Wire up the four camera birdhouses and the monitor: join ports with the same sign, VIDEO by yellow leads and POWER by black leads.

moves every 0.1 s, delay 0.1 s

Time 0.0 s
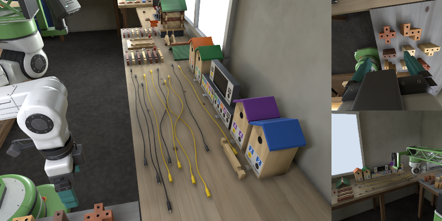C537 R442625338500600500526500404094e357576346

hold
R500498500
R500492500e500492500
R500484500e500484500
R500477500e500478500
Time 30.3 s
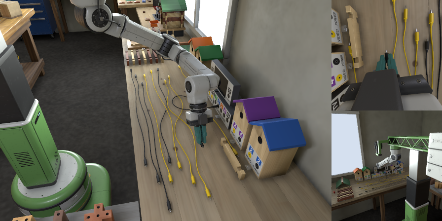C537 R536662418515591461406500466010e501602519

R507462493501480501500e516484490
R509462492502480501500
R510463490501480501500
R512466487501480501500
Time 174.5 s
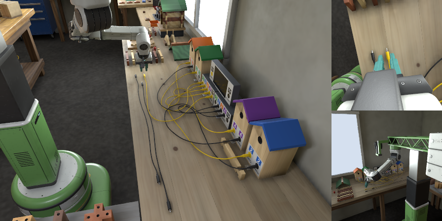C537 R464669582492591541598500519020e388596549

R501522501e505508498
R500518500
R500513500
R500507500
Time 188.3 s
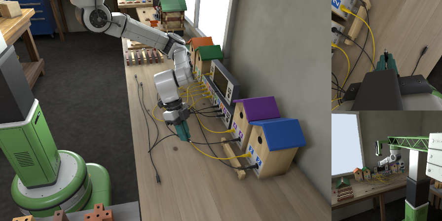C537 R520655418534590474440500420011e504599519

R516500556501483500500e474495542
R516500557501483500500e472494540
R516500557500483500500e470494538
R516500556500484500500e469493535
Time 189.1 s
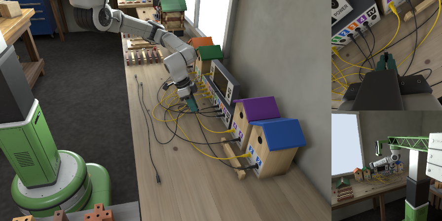C537 R534655466542590493485499401011e478593549

R519511552500483500500e475500515
R521522546500483500500e482507507
R523530538500484500500
R525528527500488500500
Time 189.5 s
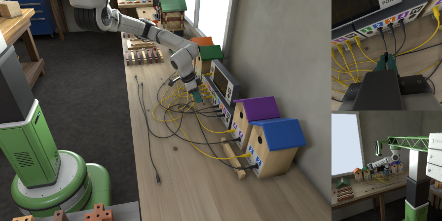C537 R542662487542591504510500400011e471596552

R525519518500492499500
R516509508
R506503502
hold
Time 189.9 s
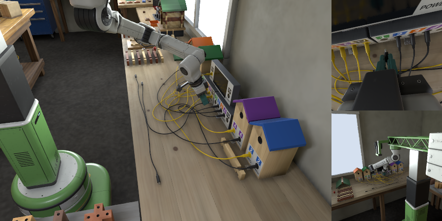C537 R550669494542590508519499402011e471599550

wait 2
R500499500
R500499499
hold
R500499499
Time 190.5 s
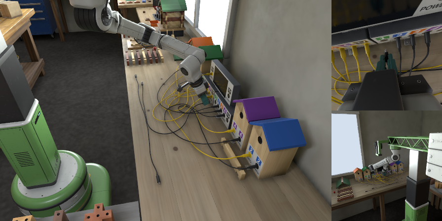C537 R550669493542590508519499402011e472599550

hold
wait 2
R509500502
R516499503500499500500
R516499503e512496495
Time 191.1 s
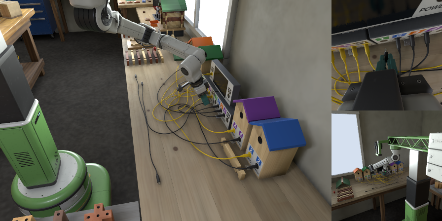C537 R553669494542590508519499402011e474599549

R512499502
R510499502
R509500502
R512500502
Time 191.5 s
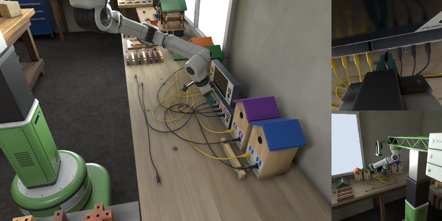C537 R557669495541591508520499402011e476598548

R515500503
hold
hold
R504499501
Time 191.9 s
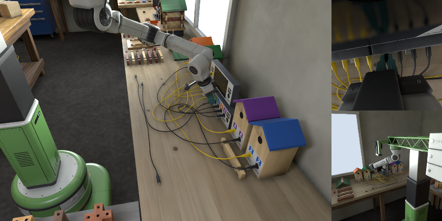C537 R559669495539592508520500402011e478597547

R498499500
R497499500
hold
R498499499
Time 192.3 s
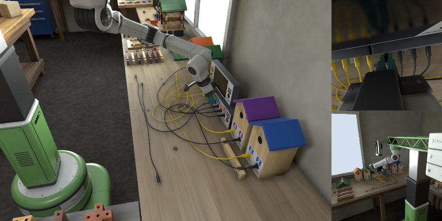C537 R559669495542590508520499402011e476598548

hold
hold
R498499499500500500510
hold
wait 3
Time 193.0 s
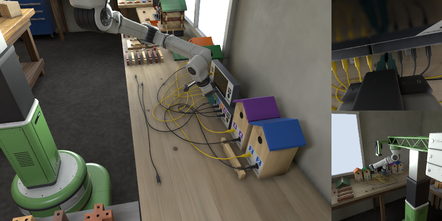C537 R558669495543590508520499402017e476598548

hold
R496491500501499500500
R491476499501497500500e501488506
R487461499500493500500e501483508
